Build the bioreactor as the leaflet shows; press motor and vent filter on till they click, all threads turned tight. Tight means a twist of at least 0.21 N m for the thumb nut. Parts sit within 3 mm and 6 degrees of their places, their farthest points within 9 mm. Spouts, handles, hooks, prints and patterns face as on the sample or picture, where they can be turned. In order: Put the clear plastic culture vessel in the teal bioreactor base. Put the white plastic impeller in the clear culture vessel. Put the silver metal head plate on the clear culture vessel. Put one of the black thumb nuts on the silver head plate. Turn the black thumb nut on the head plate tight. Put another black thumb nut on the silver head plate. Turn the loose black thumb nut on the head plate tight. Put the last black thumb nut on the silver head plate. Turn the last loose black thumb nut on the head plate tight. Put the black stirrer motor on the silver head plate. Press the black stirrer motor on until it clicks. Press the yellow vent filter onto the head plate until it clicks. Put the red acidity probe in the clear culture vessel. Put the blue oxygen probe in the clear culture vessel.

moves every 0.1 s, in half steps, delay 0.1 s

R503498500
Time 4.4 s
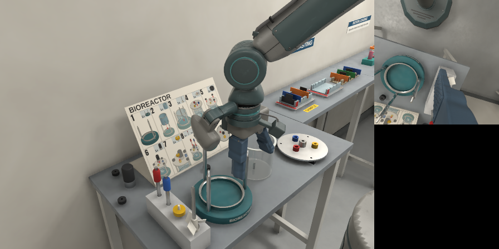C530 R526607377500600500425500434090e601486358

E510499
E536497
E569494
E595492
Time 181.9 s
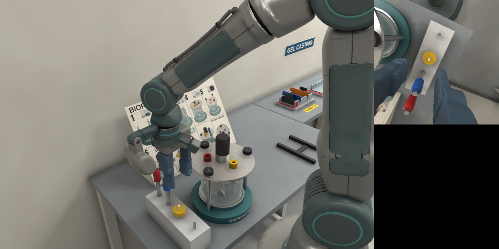C530 R485625392500600501430500428043e559509360

hold
hold
R501512501
R500530500
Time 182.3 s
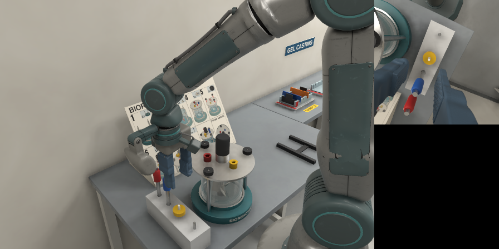C530 R485627392499600501430500428043e558510361

R500544500
R501552499
R503556500
R503556500
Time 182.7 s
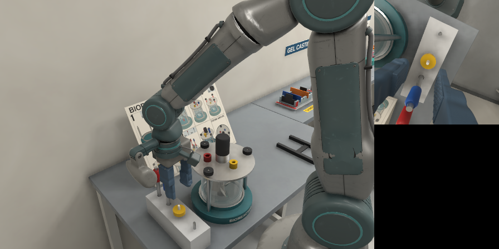C530 R485638393500600500430500428043e551511364

R503554500
R503554497
R501552499
R503546500
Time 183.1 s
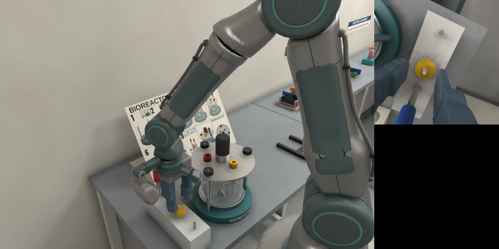C530 R485651392500600500430500428043e542514368

R504532501
R506518503
R504508501
hold
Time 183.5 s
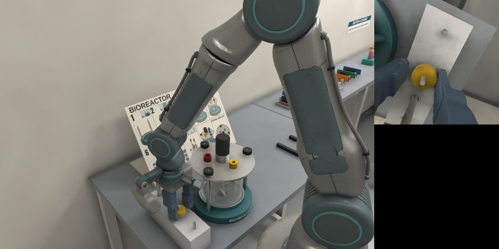C530 R486656393500600500430500428043e538515370

hold
R503496500500500500460
R504496499500500500460
R503498500500500500460
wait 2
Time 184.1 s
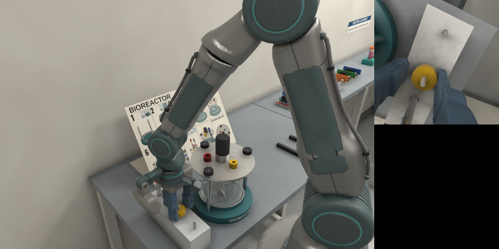C530 R486656393500600500430500428037e538516370

R501496499500500500463
hold
hold
hold
R501490499
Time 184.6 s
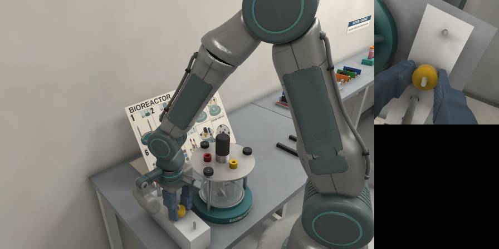C530 R486656393500600500430500428033e538515370

R501478499
R503464500
R503456500
R503460500
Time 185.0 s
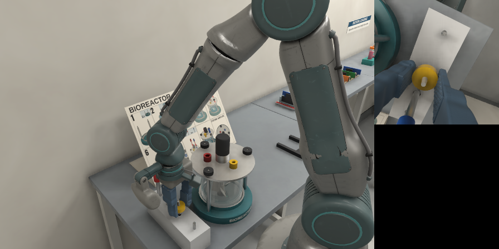C530 R486649393500600501430500428033e543513367

R501472499
R501486499
hold
hold
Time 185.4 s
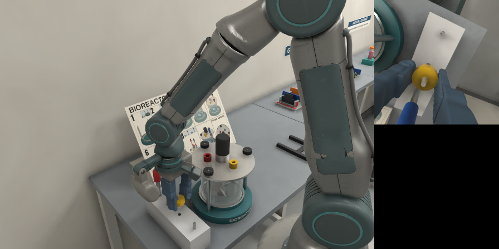C530 R486646393500600500430500428033e546513366

R508484503
R513466507499502501500
R521438513499504501500
R530418519500506500500
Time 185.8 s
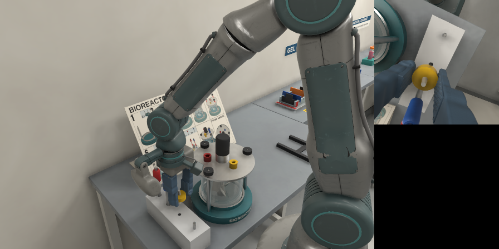C530 R488639395499600500429499429033e552511364

R538406521501506499500
R541406524501506499500
R544408526500508500500
R551412531499508499500
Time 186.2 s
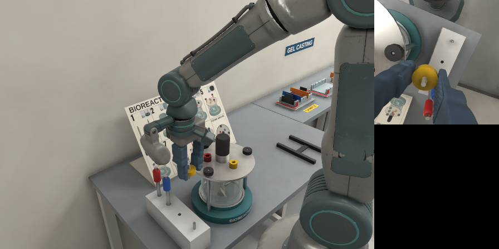C530 R496619400498600500426499433033e568509357

R561420534500508497500
R571432538501508498500
R581454540501508498500
R588478544500508497500
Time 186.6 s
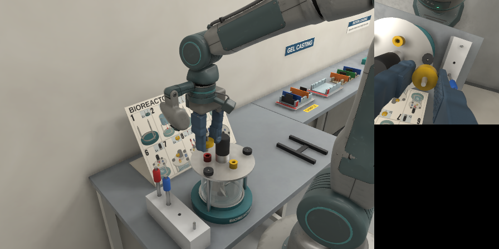C530 R509606407498600500423498437033e577509351

R583510541501510496500
R571536532502510497500
R544552518
R520558507501502498500
